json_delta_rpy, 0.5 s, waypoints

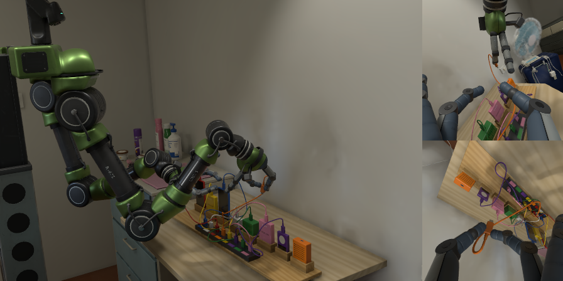R 557 -404 280, 39 24 -89, -73 67 -14, 55, tips 0 -20 146, 12 102 130, -12 2 140. L 466 -280 282, 69 -72 -4, -59 -54 -60, 66, tips 0 21 146, 12 -103 128, -12 -22 147. Base. Camera -201 -1519 748, 46 86 -23, 88 -48 -5

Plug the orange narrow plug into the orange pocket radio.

{"right": {"position": {"x": 51.9, "y": -57.9, "z": -55.6}, "rotation": {"roll": -5.3, "pitch": -3.3, "yaw": -14.2}, "grip": 0.29, "thumb": {"thumb_x": 0.0, "thumb_y": 24.0, "thumb_z": -9.0}, "index": {"index_x": 0.0, "index_y": 1.4, "index_z": -1.6}, "middle": {"middle_x": 0.0, "middle_y": -15.7, "middle_z": -10.1}}, "left": {"position": {"x": -12.3, "y": 16.8, "z": 8.9}, "rotation": {"roll": 0.0, "pitch": -0.1, "yaw": 0.0}, "grip": 0.53, "thumb": {"thumb_x": 0.0, "thumb_y": 0.8, "thumb_z": -0.1}, "index": {"index_x": 0.0, "index_y": -0.1, "index_z": -0.1}, "middle": {"middle_x": 0.0, "middle_y": 0.1, "middle_z": 0.1}}}
